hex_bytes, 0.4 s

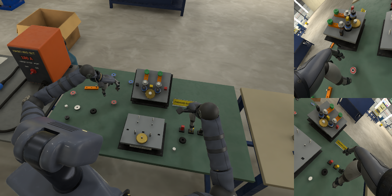R 241 726 526, 0 100 0, 4 0 100, 96, tips 15 -12 123, 24 105 124, 6 106 125, -10 40 69, -21 38 63. L -187 805 774, 0 100 0, -79 0 -61, 70, tips 15 -4 125, 24 -89 125, 6 -90 125, -10 -40 66, -21 -39 60. Base. Camera 938, 3 74 67, 100 -4 0

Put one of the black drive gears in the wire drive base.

8007F594381B80087236B8038AD8137FE72E80A7FF74C8008018057F28037F77F380080080080080080044E800800800800800800800800800800800800800800800800800800
